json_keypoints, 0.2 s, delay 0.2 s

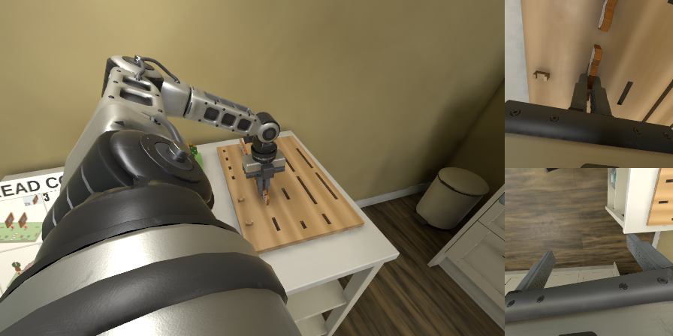R 401 46 347, 0 0 -100, 0 100 0, 110. L 321 506 41, 1 0 -100, 99 -17 1, 7. Base. Head 64 39. Camera 77 77 519, 34 70 -63, 90 -44 0
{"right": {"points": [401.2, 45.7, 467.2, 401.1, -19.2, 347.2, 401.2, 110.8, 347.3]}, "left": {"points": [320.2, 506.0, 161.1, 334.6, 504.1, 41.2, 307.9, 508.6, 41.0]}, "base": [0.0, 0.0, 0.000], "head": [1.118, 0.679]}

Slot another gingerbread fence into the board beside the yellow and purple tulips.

{"right": {"points": [401.2, 45.6, 467.5, 401.1, -19.3, 347.5, 401.2, 110.7, 347.5]}, "left": {"points": [318.3, 506.9, 183.1, 329.2, 505.5, 63.2, 309.5, 508.8, 63.0]}, "base": [-0.1, 0.0, 0.000]}
